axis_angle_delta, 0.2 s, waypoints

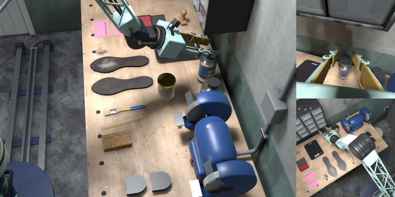R 1037 180 195, 87 15 -47, 16 -99 -2, 60. Camera 662 -812 1189, 8 61 -79, 99 -14 -1

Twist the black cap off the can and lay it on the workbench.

position: 0.0 0.2 -0.3; rotation: -0.10 0.01 -1.00 10.0
